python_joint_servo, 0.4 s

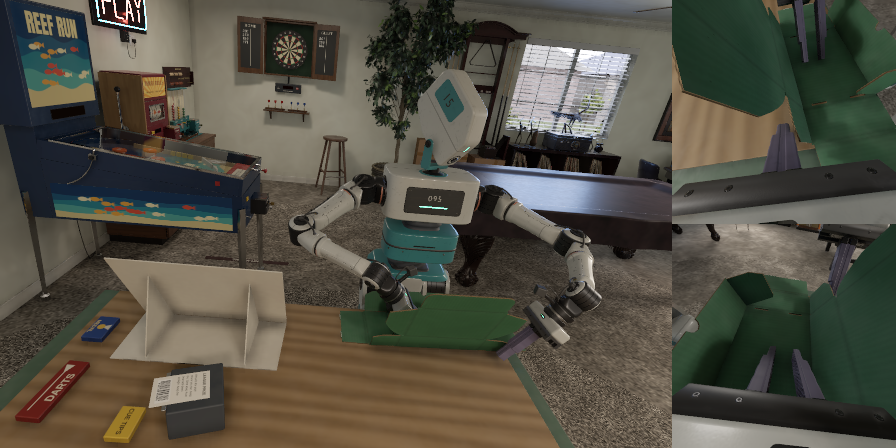R joints 66 45 -81 98 -72 51 -53, 459 -35 849, -1 73 -68, 100 1 1, 30. L joints 77 40 -83 69 -65 70 -71, 559 144 861, -2 -59 -80, -100 4 0, 0. Torso joints 327. Base. Camera 1368 -394 1548, -92 4 -38, 1 100 9
right.servo_j([1.151, 0.790, -1.406, 1.711, -1.256, 0.884, -0.929])
right.gripper.move(0.030)
left.servo_j([1.342, 0.696, -1.447, 1.206, -1.126, 1.229, -1.236])
left.gripper.move(0.000)
torso.move(0.327)
base.move(0.000, 0.000, 0.000)

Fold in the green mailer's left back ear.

right.servo_j([1.146, 0.781, -1.424, 1.702, -1.278, 0.886, -0.923])
left.servo_j([1.336, 0.888, -1.433, 1.529, -1.140, 1.131, -1.049])
torso.move(0.326)
